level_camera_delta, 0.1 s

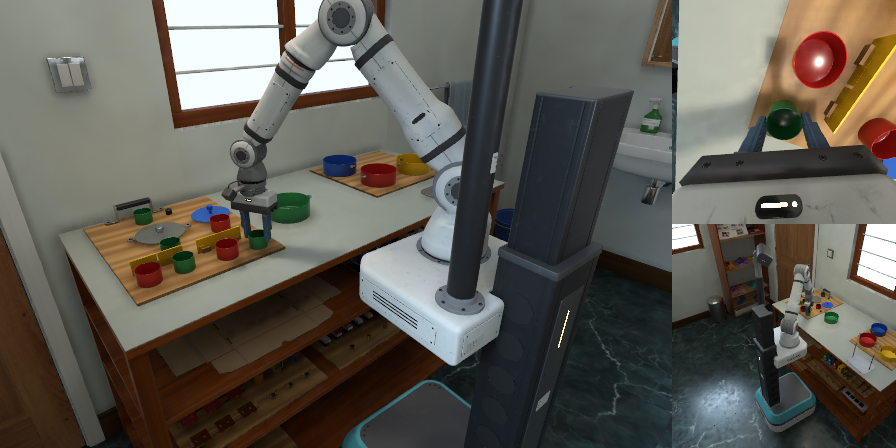R -210 498 975, 0 100 0, -93 0 37, 49. Base. Camera 541, 0 43 90, 100 1 0

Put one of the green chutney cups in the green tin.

R506482518500497500490 B500500500
